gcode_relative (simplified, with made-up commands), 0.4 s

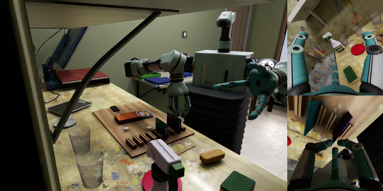R 430 -46 100, 6 16 -99, -94 34 0, 16, tips 0 -16 146, 13 8 146, -14 8 147. L 541 199 287, 91 -40 -8, -41 -90 -16, 142, tips 0 82 147, 71 -41 147, -71 -41 147. Base. Camera 1116 298 445, -74 -59 -32, -62 78 -1

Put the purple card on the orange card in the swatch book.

T1 G91 G1 X0.0 Y-0.2 Z-11.4 A0.0 B0.0 C0.0 S16.2
